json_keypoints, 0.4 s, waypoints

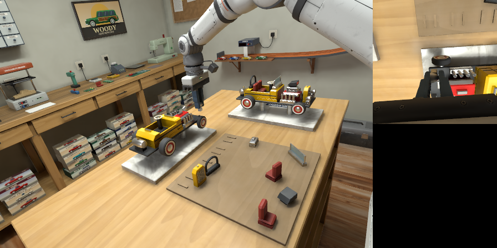R 711 -218 144, -1 0 -100, -3 100 0, 15. Camera 213 403 451, 62 -66 -43, -77 -62 -15
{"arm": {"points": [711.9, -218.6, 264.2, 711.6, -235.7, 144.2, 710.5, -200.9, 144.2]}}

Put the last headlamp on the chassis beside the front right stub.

{"arm": {"points": [723.1, -223.7, 248.2, 723.5, -234.0, 128.2, 723.1, -213.7, 128.2]}}
